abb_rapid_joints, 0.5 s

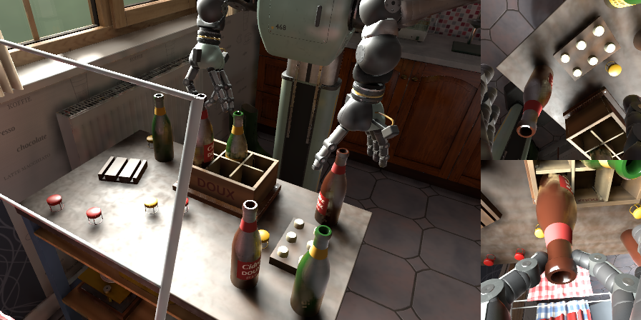R joints 123 31 -112 123 -69 4 89, 504 -111 293, 30 5 -95, -2 100 4, 20, tips 0 -20 144, 23 77 145, 0 17 146, -23 86 142. L joints 126 44 -127 101 -74 22 -83, 541 300 277, 1 0 -100, 72 -70 1, 126, tips 0 76 145, 23 -74 147, 0 -74 147, -23 -74 147. Torso joints 732. Base. Camera 1217 378 702, -73 -37 -57, -48 87 5
T_ROB_R: MoveAbsJ [123.4,31.3,-111.9,122.7,-68.8,4.3,89.0], vmax, fine, tool0;
T_ROB_R: g_MoveTo 19.5;
T_ROB_R: Set_thumb [0.0,-20.0,144.3];
T_ROB_R: Set_index [23.0,77.3,145.2];
T_ROB_R: Set_middle [0.0,17.2,146.0];
T_ROB_R: Set_ring [-23.0,86.1,141.8];
T_ROB_L: MoveAbsJ [125.9,43.9,-127.1,100.7,-74.3,22.3,-82.5], vmax, fine, tool0;
T_ROB_L: g_MoveTo 126.1;
T_ROB_L: Set_thumb [0.0,75.7,144.9];
T_ROB_L: Set_index [23.0,-74.0,146.6];
T_ROB_L: Set_middle [0.0,-74.0,146.6];
T_ROB_L: Set_ring [-23.0,-74.0,146.6];
Set_torso [732.5];
Set_base [0.0,0.0,0.0];

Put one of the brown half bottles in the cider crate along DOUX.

T_ROB_R: MoveAbsJ [117.9,30.1,-116.1,123.0,-65.0,-3.6,89.4], vmax, fine, tool0;
T_ROB_R: g_MoveTo 4.7;
T_ROB_R: Set_thumb [0.0,-2.6,137.3];
T_ROB_R: Set_index [23.0,77.4,145.1];
T_ROB_R: Set_middle [0.0,-7.3,134.6];
T_ROB_R: Set_ring [-23.0,86.0,141.9];
T_ROB_L: MoveAbsJ [125.9,44.0,-127.1,100.9,-74.3,22.2,-82.4], vmax, fine, tool0;
Set_base [0.1,-0.2,0.0];
